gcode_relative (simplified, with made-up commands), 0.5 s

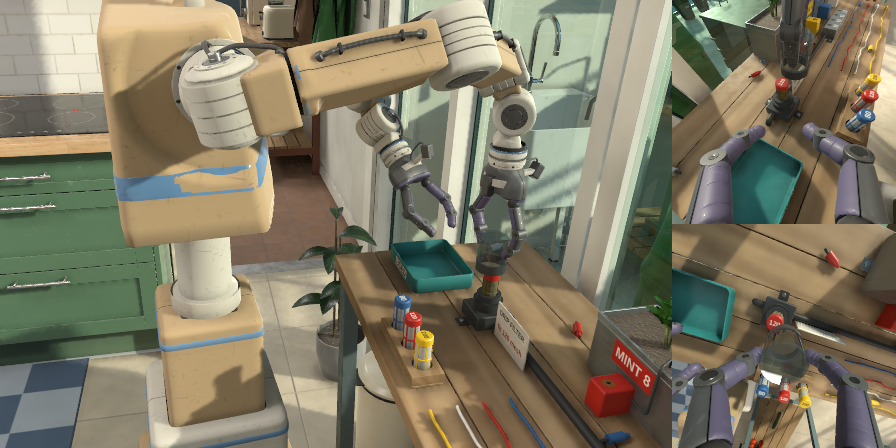R 483 -182 173, 0 0 -100, 20 -98 0, 44, tips 0 -30 146, 0 30 146. L 447 -49 153, 32 -68 -66, -91 -42 0, 43, tips 0 30 146, 0 -30 147. Base. Camera -77 -1015 671, 28 86 -44, 95 -30 2

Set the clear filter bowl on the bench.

T1 G91 G1 X-58.7 Y-73.7 Z-43.7 A-0.1 B-0.3 C-24.8 S28.9
T2 G91 G1 X40.2 Y-86.7 Z-9.6 A0.0 B0.0 C0.0 S43.9
